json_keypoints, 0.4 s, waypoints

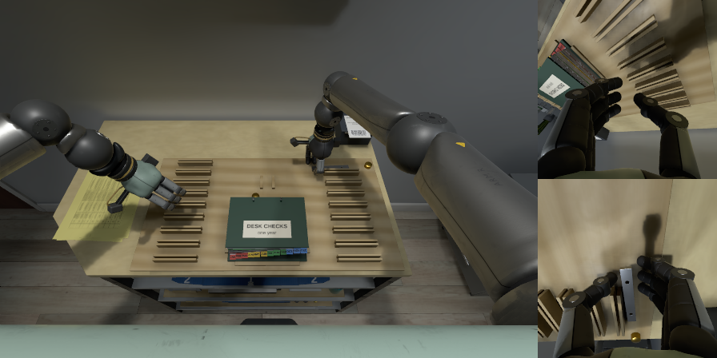R 666 -160 30, 0 0 -100, 100 4 0, 29, tips 0 -24 145, 23 22 147, 0 22 147, -23 22 147. L 477 259 148, 14 -34 -93, 64 75 -18, 17, tips 0 18 145, 23 -16 146, 0 -16 147, -23 -16 146. Base. Head 0 55. Camera 128 2 723, 57 0 -82, 0 -100 0
{"right": {"points": [666.1, -160.2, 149.9, 642.1, -161.3, 29.8, 690.8, -159.5, 30.0], "thumb": [0.0, -23.9, 144.9], "index": [23.0, 22.3, 146.9], "middle": [0.0, 22.5, 146.7], "ring": [-23.0, 22.4, 146.9]}, "left": {"points": [460.4, 300.3, 259.2, 489.0, 273.0, 144.4, 465.5, 245.2, 151.1], "thumb": [0.0, 18.3, 144.6], "index": [23.0, -15.9, 146.2], "middle": [0.0, -16.4, 146.6], "ring": [-23.0, -15.9, 146.2]}, "base": [0.0, 0.0, 0.000], "head": [0.001, 0.959]}

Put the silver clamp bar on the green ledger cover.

{"right": {"points": [664.5, -175.3, 148.0, 640.2, -176.2, 28.0, 689.0, -173.7, 28.0], "thumb": [0.0, -24.1, 144.9], "index": [23.0, 22.5, 146.8], "middle": [0.0, 22.6, 146.7], "ring": [-23.0, 22.5, 146.8]}, "left": {"points": [460.3, 300.2, 259.3, 488.9, 272.9, 144.5, 465.4, 245.2, 151.1], "thumb": [0.0, 18.2, 144.7], "index": [23.0, -16.0, 146.1], "middle": [0.0, -16.4, 145.9], "ring": [-23.0, -16.0, 146.2]}}
